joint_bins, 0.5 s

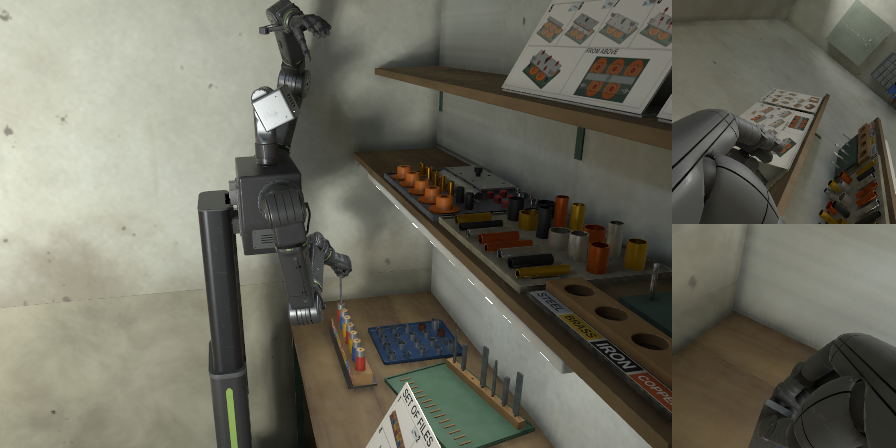R joints 8 -2 -74 108 -26 -80 79, 293 185 1029, 5 41 -91, 100 2 6, 1, tips 15 34 104, 18 48 105, 5 46 106, -9 36 47, -18 35 43. L joints 156 21 -63 81 124 -65 25, 180 -83 1789, 30 -53 -80, -18 79 -59, 81, tips 13 10 103, 18 -89 104, 3 -90 105, -11 -90 102, -24 -88 86. Torso joints 938. Base. Camera -71 -1580 1816, 19 93 -32, 98 -20 -2

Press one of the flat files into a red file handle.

118 147 162 162 157 135 96 72 127 117 128 128 139 128 128 138 129 128 127 129 128 129 129 128 128 128 128 128 128 128 255 128 128 128 128 128 128 128 128 128 128 128 128 128 128 128 128 128 128 128
